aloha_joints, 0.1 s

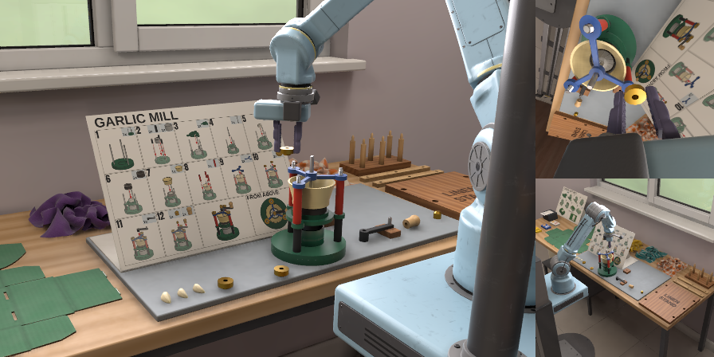R joints 27 35 46 111 -48 56 -114, 523 54 978, 0 0 -100, 69 72 0, 27. Torso joints 532. Base. Camera -412 693 1252, 81 -50 -29, -52 -85 1
[0.463, 0.609, 0.800, 1.932, -0.841, 0.985, -1.991, 0.37, 0.532, 0.000, 0.000, 0.000]

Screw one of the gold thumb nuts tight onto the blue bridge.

[0.520, 0.617, 0.832, 1.906, -0.860, 1.028, -2.182, 0.29, 0.532, 0.000, 0.000, 0.000]
